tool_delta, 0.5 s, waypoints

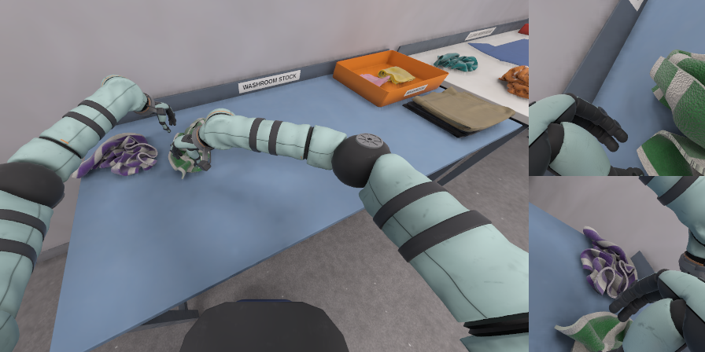R -233 396 360, -27 96 9, -90 -28 33, 44, tips 13 11 104, 17 67 105, 3 68 105. L -345 409 539, 0 100 0, -4 0 -100, 28, tips 12 -19 104, 18 -60 105, 3 -60 105. Base. Head 0 40. Camera 1278, 0 80 60, 100 0 0

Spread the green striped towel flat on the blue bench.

R508519514497501494500t500500500i500500500m500500500 L499494506501500500499t500500500i500500500m500500500 B500500500 E500500
